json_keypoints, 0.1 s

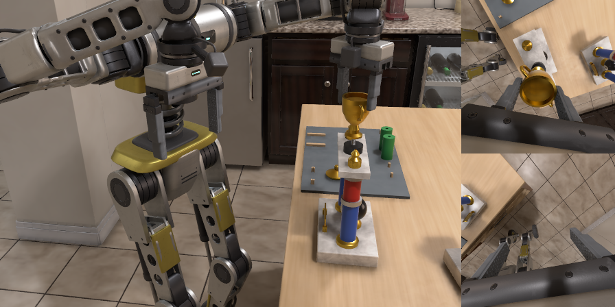R 393 -320 366, 0 0 -100, 0 -100 0, 110. L 483 65 332, 0 -1 -100, 99 -12 1, 57. Camera 886 -790 668, -59 68 -44, 76 65 -3
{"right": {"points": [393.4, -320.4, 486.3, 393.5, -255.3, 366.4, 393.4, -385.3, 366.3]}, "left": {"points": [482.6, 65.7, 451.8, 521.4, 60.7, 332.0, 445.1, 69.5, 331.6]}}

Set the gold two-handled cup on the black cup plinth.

{"right": {"points": [393.6, -320.2, 486.4, 393.6, -255.2, 366.4, 393.5, -385.2, 366.3]}, "left": {"points": [483.7, 66.5, 445.8, 517.6, 62.1, 326.0, 451.1, 69.9, 325.6]}}
